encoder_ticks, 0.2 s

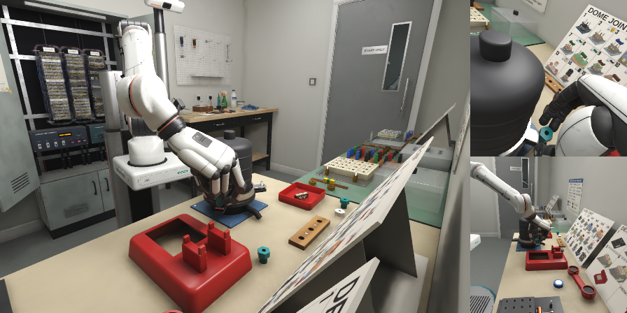R joints 18 26 94 28 66 -91, 659 -34 91, -15 20 -97, 83 56 -1, 31, tips 21 41 176, 33 93 178, 9 93 177, -13 56 89, -31 57 80. Torso joints 465. Base. Camera 1123 -361 361, -74 61 -29, 63 77 1
2257,2340,3114,2367,2795,1018,31,21,41,176,33,93,178,9,93,177,-13,56,89,-31,57,80,465,0,0,2048

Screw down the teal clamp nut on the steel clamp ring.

2252,2461,2932,2225,3056,795,22,22,46,176,34,88,178,9,89,177,-14,57,94,-30,56,84,465,0,0,2048
